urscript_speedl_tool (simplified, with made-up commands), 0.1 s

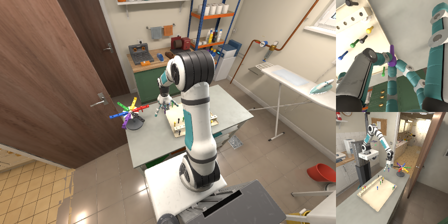R -24 682 593, 1 100 1, -51 0 86, 11, tips 0 -13 145, 97 -31 142, 8 11 146, -8 11 146, -100 -33 140. Base. Camera 933, 0 78 63, 100 0 0

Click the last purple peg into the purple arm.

speedl(in_tool([0.268, 0.078, -0.038, -0.01, -0.01, 0.12]), a=5)
rq_move(230)
set_thumb([0.000, 0.000, 0.000])
set_index([0.000, 0.000, 0.000])
set_middle([0.000, 0.000, 0.000])
set_ring([0.000, 0.000, 0.000])
set_little([0.000, 0.000, 0.000])
set_base([0.000, 0.000, 0.00])
